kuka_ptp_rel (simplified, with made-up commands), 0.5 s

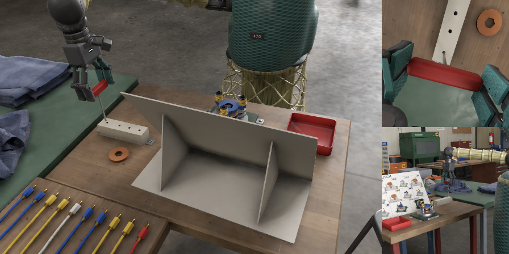R joints 113 41 76 72 111 93 -58, 887 -302 164, 0 10 -99, 100 -2 0, 83. Torso joints 427. Camera 1534 289 658, -71 -34 -62, -38 92 -7

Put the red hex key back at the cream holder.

PTP_REL {A1 -0.21, A2 0.10, A3 -0.08, A4 0.34, A5 -0.09, A6 -0.36, A7 0.17}
GRIP(73.0)
